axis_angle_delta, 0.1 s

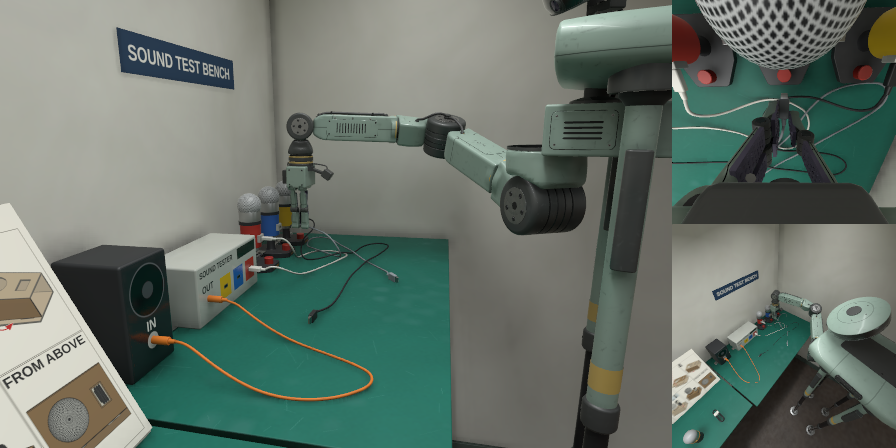R 806 -83 896, 2 0 -100, 23 -97 0, 11. Base. Camera 169 897 1145, 47 -86 -22, -88 -48 -1

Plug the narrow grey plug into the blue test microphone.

position: 1.6 0.3 -0.6; rotation: -0.28 -0.92 0.27 0.6; gripper: 0.0
base: 0.0 0.0 0.0
